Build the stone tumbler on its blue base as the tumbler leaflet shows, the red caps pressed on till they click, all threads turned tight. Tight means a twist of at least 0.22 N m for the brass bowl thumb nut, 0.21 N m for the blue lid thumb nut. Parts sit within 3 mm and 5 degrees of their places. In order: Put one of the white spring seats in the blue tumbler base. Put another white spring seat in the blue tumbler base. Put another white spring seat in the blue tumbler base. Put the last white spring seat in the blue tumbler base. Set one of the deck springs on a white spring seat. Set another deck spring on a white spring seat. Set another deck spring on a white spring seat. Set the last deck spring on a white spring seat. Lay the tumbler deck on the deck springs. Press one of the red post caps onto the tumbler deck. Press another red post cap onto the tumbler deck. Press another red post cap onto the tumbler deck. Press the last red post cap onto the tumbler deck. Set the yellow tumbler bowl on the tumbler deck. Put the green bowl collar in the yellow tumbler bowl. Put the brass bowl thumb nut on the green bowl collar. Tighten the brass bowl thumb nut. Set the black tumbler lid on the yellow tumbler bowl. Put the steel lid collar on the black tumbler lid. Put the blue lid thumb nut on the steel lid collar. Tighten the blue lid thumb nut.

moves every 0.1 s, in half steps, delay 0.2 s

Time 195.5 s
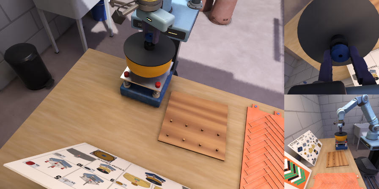C555 R505594372500600500571500430029e502516448

hold
R503500502500526500500
R508500503500556500500
R509500505500578500500
R512500504500594500500
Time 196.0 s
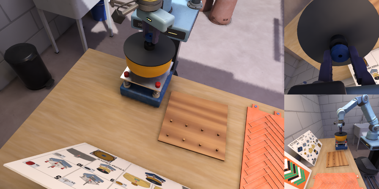C555 R506594372501600500566500425029e503516448

R514500501500602500500
R514500498500602500500
R514500495500602500500
R512500494500602500500
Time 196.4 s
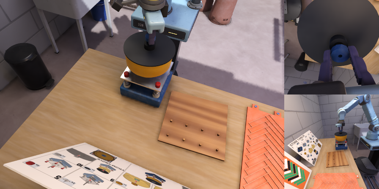C555 R508594373500600500505500400029e508514449

R512500491500602500500
R509500489500604500500
R508500486500608500500
R507500485500608500500
